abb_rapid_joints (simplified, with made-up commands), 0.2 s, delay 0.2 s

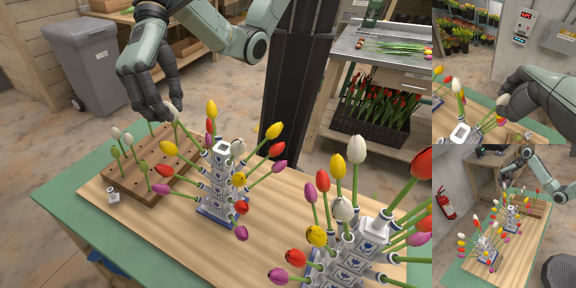R joints 25 34 98 30 -96 -2, 708 -138 1179, 7 35 -93, 100 -7 5, 21, tips 19 35 148, 31 75 150, 8 76 149, -13 50 72. Torso joints 785. Camera 1029 113 1431, -68 -32 -66, -41 91 -2
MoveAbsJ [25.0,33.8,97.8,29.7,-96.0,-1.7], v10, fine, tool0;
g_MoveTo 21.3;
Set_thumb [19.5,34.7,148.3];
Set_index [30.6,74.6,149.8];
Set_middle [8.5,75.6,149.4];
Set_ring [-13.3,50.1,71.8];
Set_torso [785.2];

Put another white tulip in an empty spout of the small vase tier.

MoveAbsJ [24.8,32.5,97.6,29.6,-94.9,-1.5], v60, fine, tool0;
g_MoveTo 6.4;
Set_thumb [19.6,38.8,147.5];
Set_index [30.0,73.3,149.4];
Set_middle [7.5,73.6,149.4];
Set_ring [-13.3,50.1,70.8];
